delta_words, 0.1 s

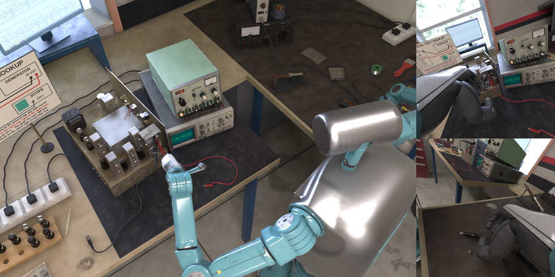R 648 1347 1059, -13 93 -33, -93 0 36, 14, tips 17 27 106, 17 67 107, 6 44 74. L -159 1115 717, 19 89 41, 70 17 -69, 11, tips 17 -28 106, 18 -65 107, 6 -43 74. Base. Camera 1389, -4 80 60, 100 5 0

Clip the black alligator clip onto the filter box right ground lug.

R left 8 down 14 near 11 tipaway 7 ccw 6 tipright 2 open 1t500500500i500500500m500500500 L right 0 open 1t501500500i500500500m500500500 B500500500
